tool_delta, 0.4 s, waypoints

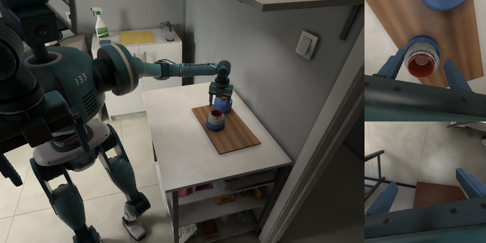R -238 323 275, 0 100 0, 76 0 65, 110. L 191 688 952, 0 100 1, 94 0 -33, 74. Base. Camera 812, 0 64 77, 100 0 0

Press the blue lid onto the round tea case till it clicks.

R500500500 L629507501500500500473 B500500500
